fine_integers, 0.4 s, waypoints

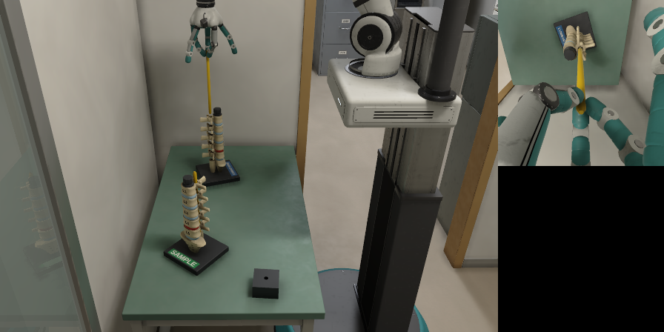R 544 -250 1222, 1 2 -100, 60 -80 -1, 4, tips 0 -9 146, 90 -29 145, 6 9 146, -7 9 146, -89 -29 146. Base. Camera 396 1250 1679, 1 -86 -51, -100 -1 0
54378,-25014,122246,-29664,-9970,-281,418,0,-902,14574,8952,-2861,14454,586,853,14582,-664,866,14595,-8867,-2880,14554,0,0,0

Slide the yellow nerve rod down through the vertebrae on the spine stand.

54444,-25013,120253,-29659,-9966,-391,360,0,1164,13098,8928,-2842,14466,-664,-759,13198,484,-803,13294,-8925,-2900,14508,-18,-15,0
